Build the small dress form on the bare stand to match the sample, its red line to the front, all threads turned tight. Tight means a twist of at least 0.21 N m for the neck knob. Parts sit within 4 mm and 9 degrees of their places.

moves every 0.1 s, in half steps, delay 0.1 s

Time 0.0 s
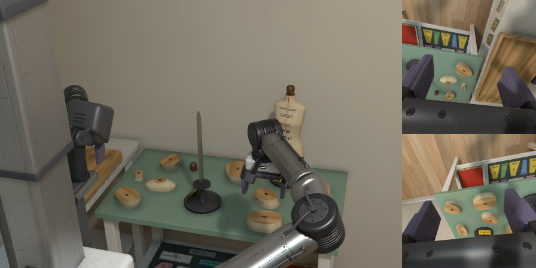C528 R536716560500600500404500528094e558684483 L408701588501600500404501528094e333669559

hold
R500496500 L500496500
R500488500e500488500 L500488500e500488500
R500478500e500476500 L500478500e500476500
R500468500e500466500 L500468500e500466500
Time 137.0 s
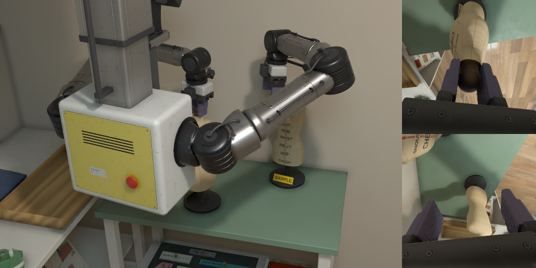C528 R552687661490599499516500401086e582637584 L490697651500600500573500431028e418649687

L502500497497584501500
L502500497500538500500
hold
hold
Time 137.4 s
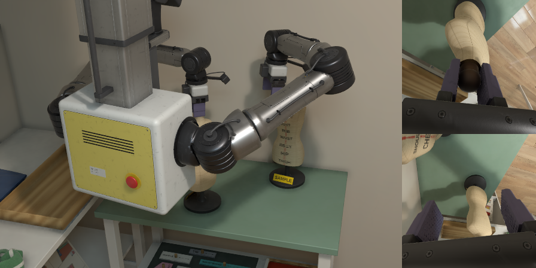C528 R552687661490599499516500401086e582637584 L490697651500600500523500403028e418652688

L502500497500502500529
hold
hold
hold
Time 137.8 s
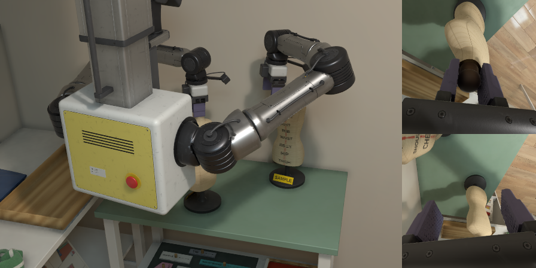C528 R552687661490599499516500401086e582637584 L491697651500600500522500402034e418652688

hold
hold
L500498500
L500480500
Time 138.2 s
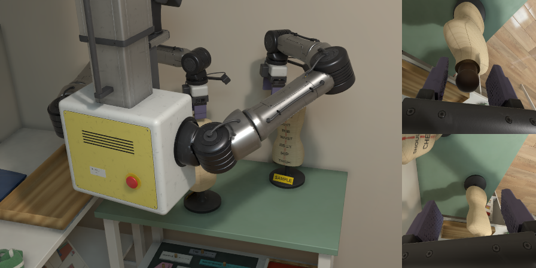C528 R552687661490599499516500401086e582637584 L491697651500600500521500402057e418652688

L500458500
L498442499500498500500
L494436498500492500500
L481444497500474500500e478460493
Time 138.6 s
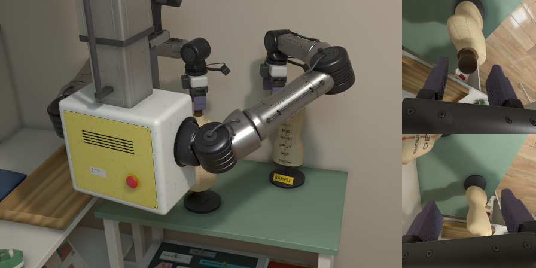C528 R552687661490599499516500401086e582637584 L490688650500600500522500403057e418648687

L463458494500452500500e464458493
L451474491500438500500e455466496
L449484490500432500500e452472496
L449488490500432500500e451474494
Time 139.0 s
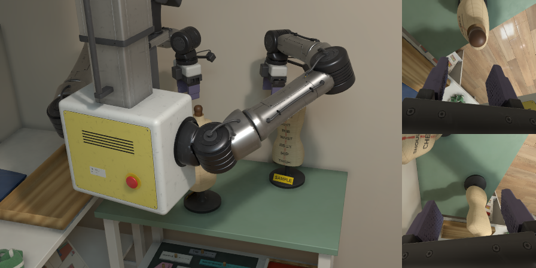C528 R552687661490599499516500401086e582637584 L482679649500600500556500417057e411640686

L451490491500436500500e452476492
L460492492499446502500e461480493
L470494494499460502500
L483496496500476500500
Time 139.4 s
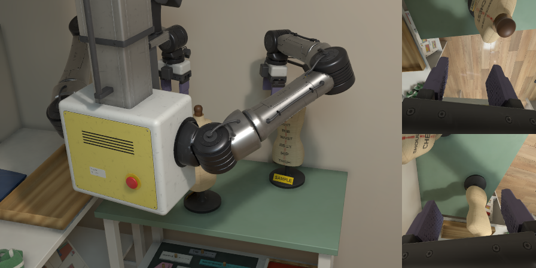C528 R552687661490599499516500401086e582637584 L472678647500600500586500450057e401635684

hold
hold
hold
hold
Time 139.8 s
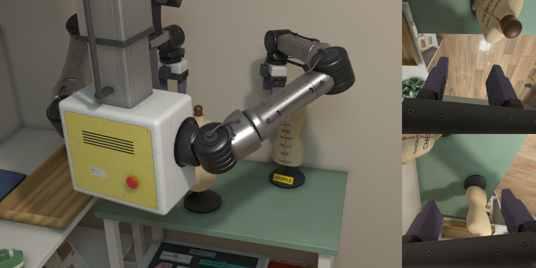C528 R552687661490599499516500401086e582637584 L471677647500600500590500456057e399634684

hold
hold
hold
hold
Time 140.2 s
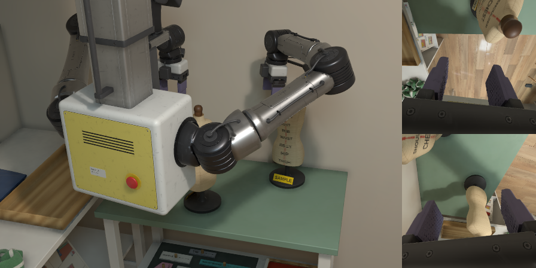C528 R552687661490599499516500401086e582637584 L471677647500600500590500456057e399634684

hold
hold
hold
hold
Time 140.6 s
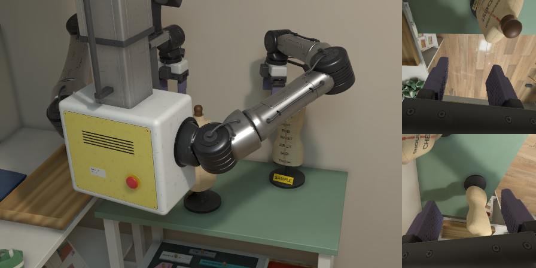C528 R552687661490599499516500401086e582637584 L471677647500600500590500456057e399634684

done
